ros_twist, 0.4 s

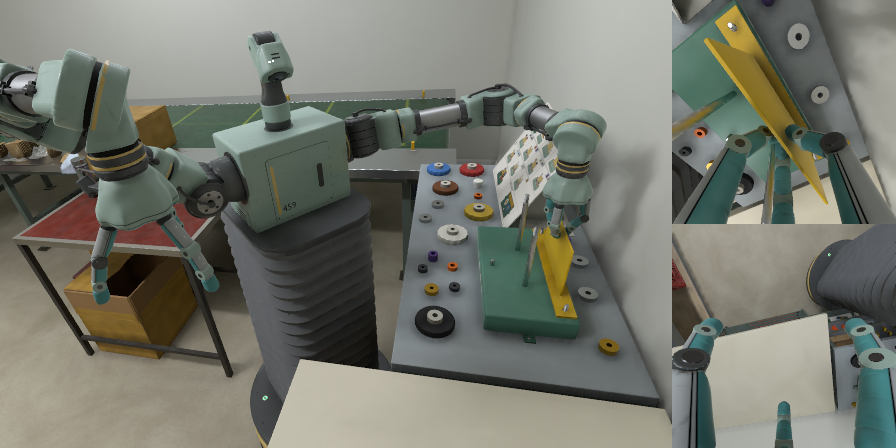R 381 -356 404, 0 0 -100, 0 100 0, 142, tips 0 -82 147, 71 41 147, -71 41 147. L 497 446 162, 3 2 -100, 74 68 3, 2, tips 0 10 147, 6 -6 146, -6 -6 146. Base. Camera 895 -372 736, -73 42 -54, 55 83 -10

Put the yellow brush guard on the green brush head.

right_twist: {linear: {x: 0.000, y: 0.000, z: 0.000}, angular: {x: 0.00, y: 0.00, z: 0.00}}
right_gripper: {position: 0.142}
right_thumb: {thumb_x: 0.000, thumb_y: 0.000, thumb_z: 0.000}
right_index: {index_x: 0.000, index_y: 0.000, index_z: 0.000}
right_middle: {middle_x: 0.000, middle_y: 0.000, middle_z: 0.000}
left_twist: {linear: {x: -0.027, y: -0.041, z: 0.143}, angular: {x: 0.02, y: 0.00, z: -0.31}}
left_gripper: {position: 0.016}
left_thumb: {thumb_x: 0.000, thumb_y: 0.027, thumb_z: 0.000}
left_index: {index_x: 0.028, index_y: -0.012, index_z: 0.000}
left_middle: {middle_x: -0.025, middle_y: -0.012, middle_z: 0.002}
cmd_vel: {linear: {x: 0.000, y: 0.000}, angular: {z: 0.000}}
